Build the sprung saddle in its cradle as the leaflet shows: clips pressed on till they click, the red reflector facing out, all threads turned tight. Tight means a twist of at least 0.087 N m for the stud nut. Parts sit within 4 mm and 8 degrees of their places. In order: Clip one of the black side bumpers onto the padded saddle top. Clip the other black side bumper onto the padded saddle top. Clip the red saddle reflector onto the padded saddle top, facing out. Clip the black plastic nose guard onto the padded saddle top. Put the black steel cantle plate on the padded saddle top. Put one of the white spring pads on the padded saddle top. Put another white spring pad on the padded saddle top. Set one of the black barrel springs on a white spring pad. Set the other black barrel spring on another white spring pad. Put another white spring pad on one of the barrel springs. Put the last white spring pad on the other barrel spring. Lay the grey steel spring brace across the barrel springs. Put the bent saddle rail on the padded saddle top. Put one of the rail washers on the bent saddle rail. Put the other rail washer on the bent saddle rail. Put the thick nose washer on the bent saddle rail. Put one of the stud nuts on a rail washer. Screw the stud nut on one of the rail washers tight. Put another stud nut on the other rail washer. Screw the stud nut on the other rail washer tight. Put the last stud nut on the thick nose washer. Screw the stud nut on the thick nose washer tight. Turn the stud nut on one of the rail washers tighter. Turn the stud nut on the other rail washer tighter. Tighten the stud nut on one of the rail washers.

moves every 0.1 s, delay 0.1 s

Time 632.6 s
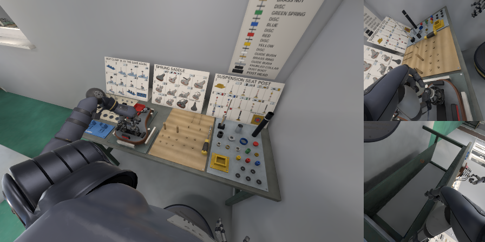C549 R559688247552530580415522548096t515488623i521606624m504606625r487607622l472604602e534609147 L433633360500600500401500487004t518467606i518439608m506457574r490460566l479461559e392601286 E532549

L500500499500498500500
L500501499500498500500
L500501500500498500500
L500501500500497500500
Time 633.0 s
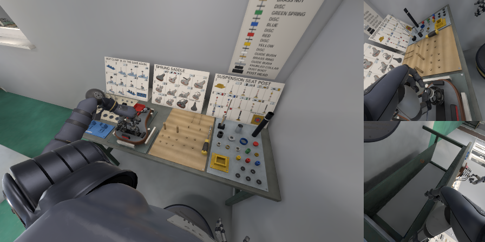C549 R559688247552530580415522548096t515488623i521606624m504606625r487607622l472604602e534609147 L433633360500600500401500485004t518467606i518439608m506457574r490460566l479461559e392601285 E532549

Lt500496500i500504500
Lt500495500i500505500
hold
Lt500499500i501505500
